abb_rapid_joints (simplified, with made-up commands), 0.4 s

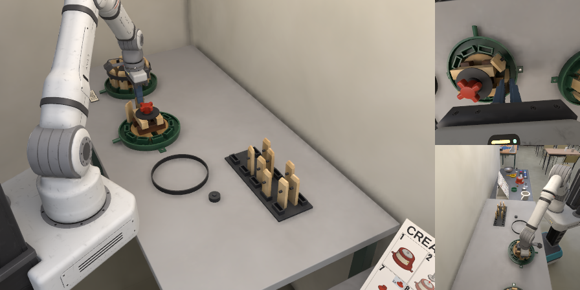R joints -32 45 93 1 42 56, 553 315 102, 0 1 -100, 41 91 1, 8. Torso joints 548. Base. Camera -313 -759 896, 62 51 -60, 62 -78 -2
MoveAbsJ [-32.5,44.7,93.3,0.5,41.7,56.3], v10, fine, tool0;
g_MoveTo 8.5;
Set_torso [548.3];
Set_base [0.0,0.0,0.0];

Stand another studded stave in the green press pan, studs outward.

MoveAbsJ [-32.6,45.3,92.9,0.1,42.0,56.7], v20, fine, tool0;
g_MoveTo 23.5;
Set_base [0.2,0.0,0.0];
